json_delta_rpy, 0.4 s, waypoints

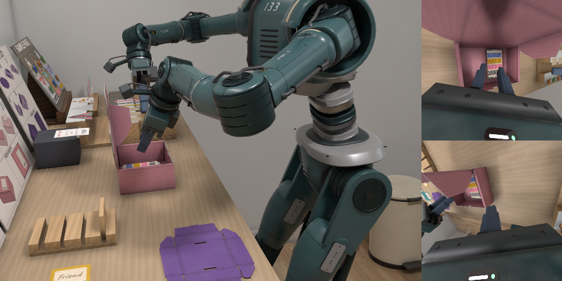R 417 -156 132, -1 50 -86, 4 -86 -50, 0. L 430 49 101, 38 -44 -82, -23 -90 37, 26. Base. Camera 441 1186 451, -14 -94 -30, -99 16 -5

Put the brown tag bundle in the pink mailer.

{"right": {"position": {"x": -0.4, "y": 0.2, "z": -0.5}, "rotation": {"roll": -0.1, "pitch": -0.1, "yaw": -0.1}}, "left": {"position": {"x": -4.0, "y": 104.3, "z": 25.2}, "rotation": {"roll": 7.9, "pitch": -4.2, "yaw": -28.5}}, "base": {"forward": -0.1, "left": -0.2, "turn_left": 0.0}}
